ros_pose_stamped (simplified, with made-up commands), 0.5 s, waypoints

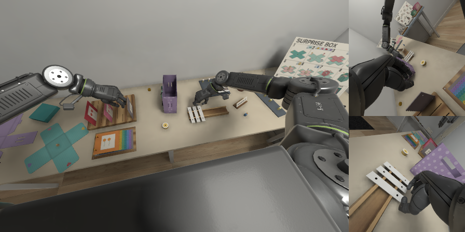R 488 -247 841, 0 0 -100, 1 100 0, 12, tips 14 22 91, 14 56 92, 5 37 62, -8 34 56, -18 33 50. L 454 159 1005, 10 -14 -98, 16 98 -12, 11, tips 12 -28 105, 20 -51 106, 5 -51 105, -8 -34 55, -18 -33 50. Base. Head -12 60. Camera 119 -14 1421, 49 -10 -87, -20 -98 0
right_pose: {position: {x: 0.4884, y: -0.2467, z: 0.8414}, orientation: {x: -0.006, y: -1.000, z: 0.001, w: 0.000}}
right_gripper: {position: 0.0118}
right_thumb: {thumb_x: 0.0141, thumb_y: 0.0221, thumb_z: 0.0906}
right_index: {index_x: 0.0142, index_y: 0.0564, index_z: 0.0919}
right_middle: {middle_x: 0.0052, middle_y: 0.0366, middle_z: 0.0625}
right_ring: {ring_x: -0.0082, ring_y: 0.0339, ring_z: 0.0558}
right_little: {little_x: -0.0181, little_y: 0.0327, little_z: 0.0504}
left_pose: {position: {x: 0.4537, y: 0.1589, z: 1.0046}, orientation: {x: 0.078, y: 0.993, z: -0.066, w: 0.057}}
left_gripper: {position: 0.0111}
left_thumb: {thumb_x: 0.0122, thumb_y: -0.0276, thumb_z: 0.1046}
left_index: {index_x: 0.0198, index_y: -0.0513, index_z: 0.1057}
left_middle: {middle_x: 0.0051, middle_y: -0.0512, middle_z: 0.1050}
left_ring: {ring_x: -0.0083, ring_y: -0.0340, ring_z: 0.0554}
left_little: {little_x: -0.0177, little_y: -0.0332, little_z: 0.0497}
base: {forward: 0.0000, left: 0.0000, turn_left: 0.000}
head: {pan: -0.205, tilt: 1.048}

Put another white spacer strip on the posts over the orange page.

right_pose: {position: {x: 0.4697, y: -0.2505, z: 0.8238}, orientation: {x: -0.007, y: -1.000, z: 0.001, w: 0.000}}
right_gripper: {position: 0.0124}
right_thumb: {thumb_x: 0.0140, thumb_y: 0.0211, thumb_z: 0.0906}
right_index: {index_x: 0.0137, index_y: 0.0569, index_z: 0.0917}
right_middle: {middle_x: 0.0049, middle_y: 0.0362, middle_z: 0.0629}
right_ring: {ring_x: -0.0083, ring_y: 0.0340, ring_z: 0.0558}
right_little: {little_x: -0.0173, little_y: 0.0328, little_z: 0.0506}
left_pose: {position: {x: 0.4538, y: 0.1591, z: 1.0046}, orientation: {x: 0.078, y: 0.993, z: -0.066, w: 0.057}}
left_gripper: {position: 0.0115}
left_thumb: {thumb_x: 0.0122, thumb_y: -0.0274, thumb_z: 0.1046}
left_middle: {middle_x: 0.0051, middle_y: -0.0511, middle_z: 0.1050}
left_little: {little_x: -0.0174, little_y: -0.0332, little_z: 0.0498}
base: {forward: 0.0000, left: 0.0005, turn_left: 0.000}
head: {pan: -0.206, tilt: 1.047}
